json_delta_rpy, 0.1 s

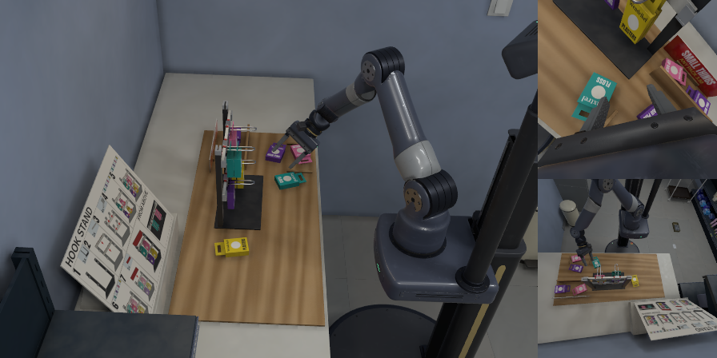R 446 -368 85, 63 20 -75, 73 -48 49, 70. Base. Camera 498 1147 1277, 0 -76 -65, -100 -2 3

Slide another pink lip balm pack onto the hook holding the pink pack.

{"arm": {"position": {"x": -8.2, "y": -12.1, "z": -0.4}, "rotation": {"roll": -5.6, "pitch": 4.5, "yaw": 3.7}}}
